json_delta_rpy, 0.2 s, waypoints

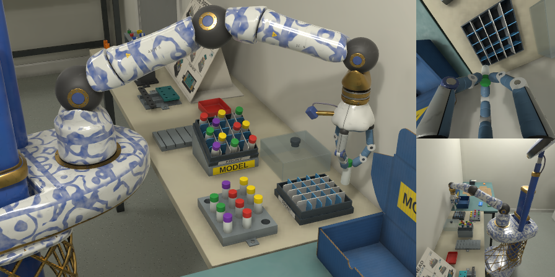R 492 -444 139, -1 0 -100, 96 27 -1, 14, tips 0 -15 146, 13 7 146, -14 7 146. Base. Camera -450 -1193 818, 52 71 -47, 80 -60 -2

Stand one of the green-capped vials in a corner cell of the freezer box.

{"arm": {"position": {"x": 0.3, "y": -0.7, "z": -4.9}, "rotation": {"roll": -0.3, "pitch": -0.4, "yaw": 0.0}, "grip": 0.00, "thumb": {"thumb_x": 0.0, "thumb_y": 11.2, "thumb_z": -5.8}, "index": {"index_x": -14.4, "index_y": -8.4, "index_z": -8.8}, "middle": {"middle_x": 16.5, "middle_y": -8.7, "middle_z": -9.6}}, "base": {"forward": 0.0, "left": -0.1, "turn_left": 0.0}}
